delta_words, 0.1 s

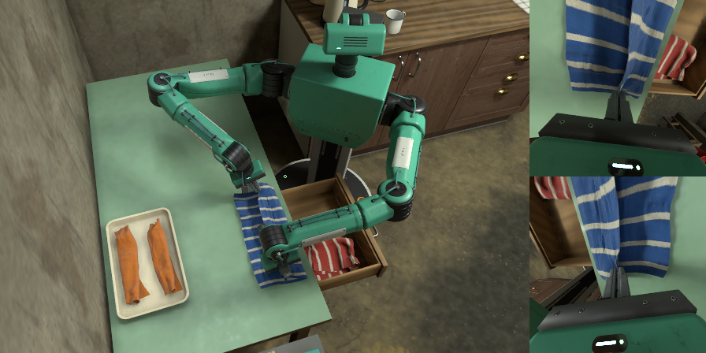R -1 1283 908, 32 94 7, -90 33 -29, 2. L 92 1281 591, 21 98 3, 93 -21 30, 2. Base. Camera 2139, 2 80 60, 100 -2 0

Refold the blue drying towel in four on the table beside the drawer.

R left 25 down 19 near 7 tipaway 2 tipright 5 open 1 L left 26 down 21 near 7 tipright 4 open 2 B500500500
